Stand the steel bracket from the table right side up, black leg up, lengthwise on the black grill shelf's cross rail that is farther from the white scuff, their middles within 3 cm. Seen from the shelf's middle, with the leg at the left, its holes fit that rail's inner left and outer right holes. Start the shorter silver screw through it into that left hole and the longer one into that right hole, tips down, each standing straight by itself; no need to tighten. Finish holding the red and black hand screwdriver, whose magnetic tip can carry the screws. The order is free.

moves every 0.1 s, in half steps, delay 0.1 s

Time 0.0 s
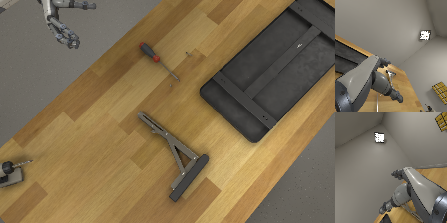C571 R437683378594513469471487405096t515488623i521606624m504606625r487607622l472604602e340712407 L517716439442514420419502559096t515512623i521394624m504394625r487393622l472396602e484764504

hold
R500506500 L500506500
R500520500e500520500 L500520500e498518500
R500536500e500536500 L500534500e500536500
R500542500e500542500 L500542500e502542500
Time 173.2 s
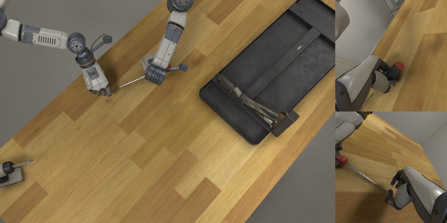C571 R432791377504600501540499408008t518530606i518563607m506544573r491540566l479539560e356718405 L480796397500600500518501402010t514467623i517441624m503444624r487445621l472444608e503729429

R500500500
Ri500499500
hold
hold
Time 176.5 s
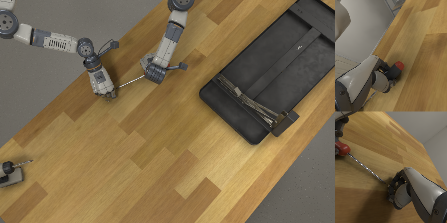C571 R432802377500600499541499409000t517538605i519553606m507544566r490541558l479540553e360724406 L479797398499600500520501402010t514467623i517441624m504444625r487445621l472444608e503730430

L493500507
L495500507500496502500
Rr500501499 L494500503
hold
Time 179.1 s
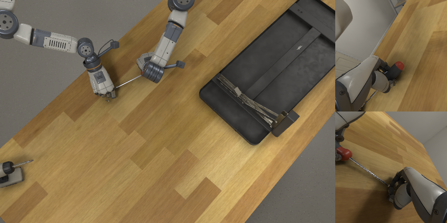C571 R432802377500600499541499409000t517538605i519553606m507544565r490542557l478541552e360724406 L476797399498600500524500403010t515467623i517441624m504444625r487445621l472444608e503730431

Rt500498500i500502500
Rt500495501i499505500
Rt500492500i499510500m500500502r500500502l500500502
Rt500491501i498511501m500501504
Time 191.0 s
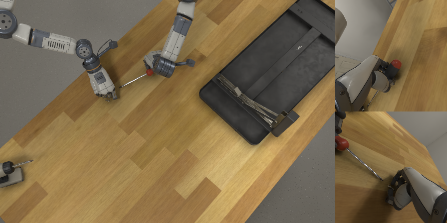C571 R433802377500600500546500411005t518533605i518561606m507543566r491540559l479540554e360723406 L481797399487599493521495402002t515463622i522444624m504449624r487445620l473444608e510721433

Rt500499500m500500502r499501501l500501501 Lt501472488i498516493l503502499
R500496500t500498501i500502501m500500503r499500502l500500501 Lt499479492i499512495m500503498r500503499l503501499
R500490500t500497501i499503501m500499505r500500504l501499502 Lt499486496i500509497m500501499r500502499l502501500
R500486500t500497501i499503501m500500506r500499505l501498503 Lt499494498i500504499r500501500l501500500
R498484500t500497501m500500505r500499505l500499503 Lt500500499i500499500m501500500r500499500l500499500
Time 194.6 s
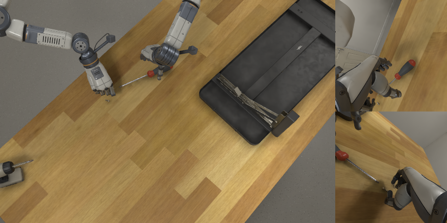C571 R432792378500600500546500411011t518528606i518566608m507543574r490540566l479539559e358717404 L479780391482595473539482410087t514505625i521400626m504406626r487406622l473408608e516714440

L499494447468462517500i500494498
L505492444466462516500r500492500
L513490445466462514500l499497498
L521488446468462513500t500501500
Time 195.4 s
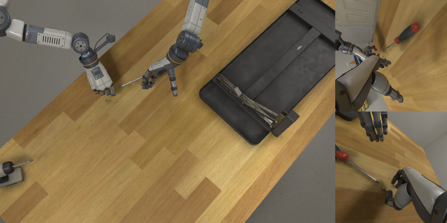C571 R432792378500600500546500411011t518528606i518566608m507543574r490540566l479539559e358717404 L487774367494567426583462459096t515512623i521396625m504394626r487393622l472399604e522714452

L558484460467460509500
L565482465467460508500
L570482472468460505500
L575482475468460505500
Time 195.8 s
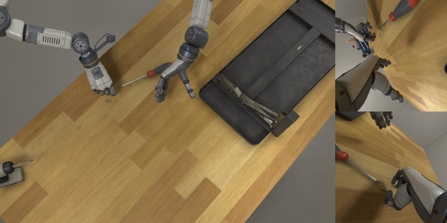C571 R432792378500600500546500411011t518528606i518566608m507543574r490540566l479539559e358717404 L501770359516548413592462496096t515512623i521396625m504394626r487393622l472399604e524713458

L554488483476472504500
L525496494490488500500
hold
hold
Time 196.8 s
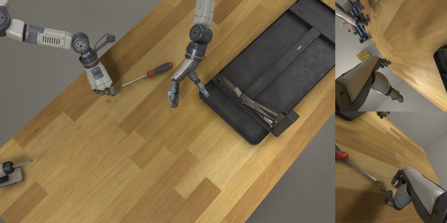C571 R432792378500600500546500411011t518528606i518566608m507543574r490540566l479539559e358717404 L511767356529536412592465516096t515512623i521396625m504394626r487393622l472399604e524713462

L482502503504498513500
L476502504505498517500
L473502507508500521500
L467500508509498527500e500498498
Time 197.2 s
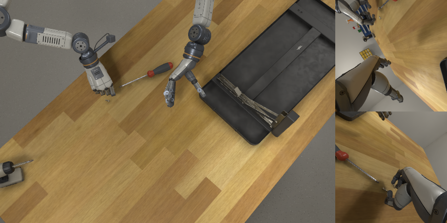C571 R432792378500600500546500411011t518528606i518566608m507543574r490540566l479539559e358717404 L507768357527542413595474516096t515512623i521396625m504394626r487393622l472399604e524713462

L461498509509498531500e500498498
L457494507510498535500e500500498
L453492508510498539500e499502496
L451490510511498541500e499500496
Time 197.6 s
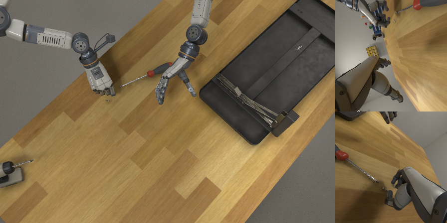C571 R432792378500600500546500411011t518528606i518566608m507543574r490540566l479539559e358717404 L498768358517553417598495517096t515512623i521396625m504394626r487393622l472399604e524713461

L447484511513498544500e499500496
L445480509514498548500e499502496
L443474509514498550500e499500496
L445468509515496554500
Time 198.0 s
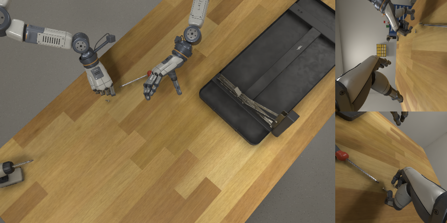C571 R432792378500600500546500411011t518528606i518566608m507543574r490540566l479539559e358717404 L484765361496564423593531520096t515512623i521396625m504394626r487393622l472399604e524713460

L447460509515496556500
L451458508516496558500
L454452504516496560500e499500496
L462448500516494560500e499498492
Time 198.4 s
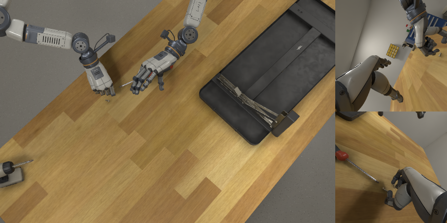C571 R432792378500600500546500411011t518528606i518566608m507543574r490540566l479539559e358717404 L473757363473566430575561528096t515512623i521396625m504394626r487393622l472399604e524714460

L469446499516494560500e500500498
L477448498516494562500e500502498
L485448494516492562500e500502498
L492448491516490562500e497506496
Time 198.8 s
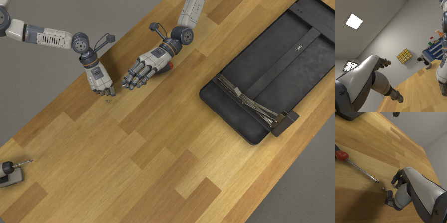C571 R432792378500600500546500411011t518528606i518566608m507543574r490540566l479539559e358717404 L465745363447555435538583539096t515512623i521396625m504394626r487393622l472399604e524714459

L502454489518488560500e497506496
L510458486520488558500e500500498
L515464483520486558500e499502496
L519472483519486556500e500502498
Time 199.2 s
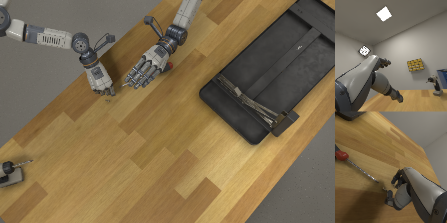C571 R432792378500600500546500411011t518528606i518566608m507543574r490540566l479539559e358717404 L464734361432535436495585552096t515512623i521396625m504394626r487393622l472399604e523715458

L524480484519486554500e497506494
L526488484519484552500e499500496
L528496485520484549500
L530502485519484543500
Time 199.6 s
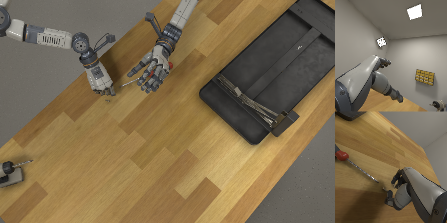C571 R433792378500600500546500411011t518528606i518566608m507543574r490540566l479539559e358717404 L469728357429515432456566561096t515512623i521396625m504394626r487393622l472399604e523716457

L528508487521484541500
L526512488520486537500
L523518490518486534500
L521520492517486532500
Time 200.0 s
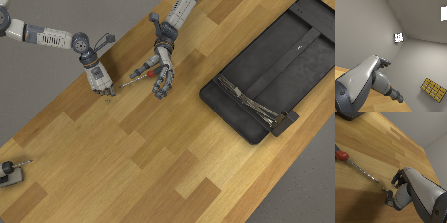C571 R432792378500600500546500411011t518528606i518566608m507543574r490540566l479539559e358717404 L475729354434504425432539562096t515512623i521396625m504394626r487393622l472399604e523716457

L519520495517488528500
L516518497514490524500
L514518498513492520500
L510518498513492516500
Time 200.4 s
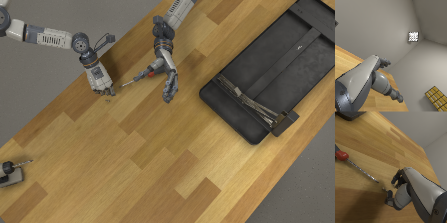C571 R432792378500600500546500411011t518528606i518566608m507543574r490540566l479539559e358717404 L480734352442500419419513558096t515512623i521396625m504394626r487393622l472399604e523717457

L508514501510494513500
L506512501508496511500
L506508499505496507500
hold
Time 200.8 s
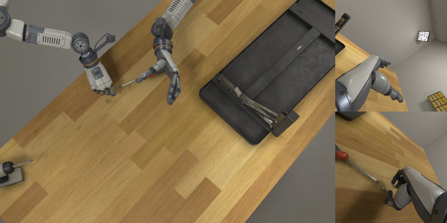C571 R432792378500600500546500411011t518528606i518566608m507543574r490540566l479539559e358717404 L482737352445500416416501555096t515512623i521396625m504394626r487393622l472399604e523717457

hold
hold
Lt511493502i501494498m500498500
Lt542467499i502483492m500489498r500495498l499496498
Lt559437483i504468480m500474492r498485493l497495497
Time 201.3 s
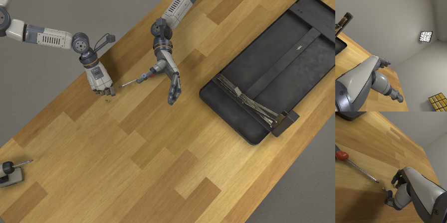C571 R432792378500600500546500411011t518528606i518566608m507543574r490540566l479539559e358717404 L482737352446500416416500554096t518511624i521395624m504394626r487393622l472399604e522717457

Lt545415463i504470479m501465485r496470483l492485489
Lt501414453i503481484m501471485l490484487
Lt483444467m501483488r497479483l491484485
Lt483476485i501495494m500489490r499492493l495493493
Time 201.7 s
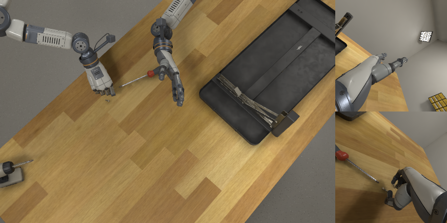C571 R432792378500600500546500411011t518528606i518566608m507543574r490540566l479539559e358717404 L482737352446500416416500554049t579425591i525362604m504358612r484366608l466388597e522717457

Lt490493497i501501499m500495496l498498497
Lt498499500i499520509m500512508r500507506l499498497
Lt502502502i498544508m500541516r502529514l502512507
Lt503504503i497549500m500555510r503550510l505531508
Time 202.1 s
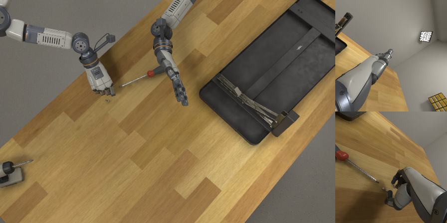C571 R432792378500600500546500411011t518528606i518566608m507543574r490540566l479539559e358717404 L482737352446500416416500554025t559399577i526367608m505352607r483359602l461382591e523717457

Li499534491m500549496r503553498l506543502
Lt502502501r502533493l504534494
Lt503502500i500506496
Lt502502500m500503498r500504498
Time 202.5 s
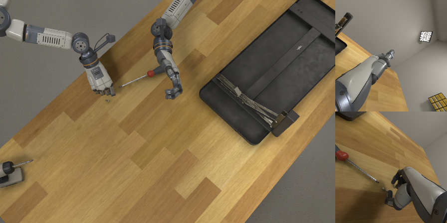C571 R432792378500600500546500411011t518528606i518566608m507543574r490540566l479539559e358717404 L482737352446500416416500554000t563403579i523418606m505414612r486419608l468427594e523717457

L502500500i499511495m500512494r501512493l502511493
L522496500i500506496m500508494r500508494l501507494
R502500500 L549488502t499499500i500506496m500507496r500506495l501506495
R522500509 L561484504t497498500i500505497m500505497r500505497l500503498
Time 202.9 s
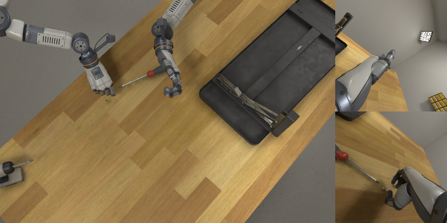C571 R432792378500600500546500411011t518528606i518566608m507543574r490540566l479539559e358717404 L484737352446500416416500554000t564404579i523427601m505423607r487429602l469437588e523717458

R544500519500502500500 L563486504t496498500i500505497m500506497r501505497l501503498
R557500525500504500500 L565486501t496498499i500505497m500506496r501505497l500503498
R559500525 L563484502t497499499i500506496m500506495r500505496l500503497
R559500525500504500500 L541490501t496499499i499506495m500506495r500506496l500503497
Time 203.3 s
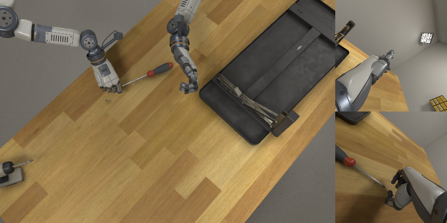C571 R440792381500600500545500411011t518528606i518566608m507543574r490540566l479539559e365719404 L498733353445500416416500555000t560402579i523432598m505430603r488434598l470440585e525711464

R559500525e554518509 L516496501t496499499i499505495m500506495r500505496l501503497
R558500523498502500500t500502499i500498499m500500499r500500499e551534516 L502500500i500504497
R558500523498504500500t500501500i500499500m500500501e547548525 Lt498499500i500503497m500504497r500503497
R558500523e547548529 Li500503497m500503497r500503497l500501499
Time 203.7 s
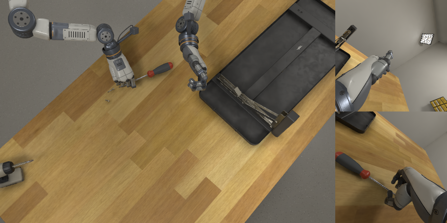C571 R454792386500600500543500410011t518528606i518565607m507543574r490540566l479539559e377723406 L504732353446500416416500554000t556401578i522438592m505437597r488440593l470443582e525710466

R557498523500502500500e548540531 Lt499499500i500503497m500503497l500501499
R537500516500502500500e532526523 Li500502497m500503497r500502498
R513500506 Li500502497m500502497r500502498l500501499
Li500502498m500502497
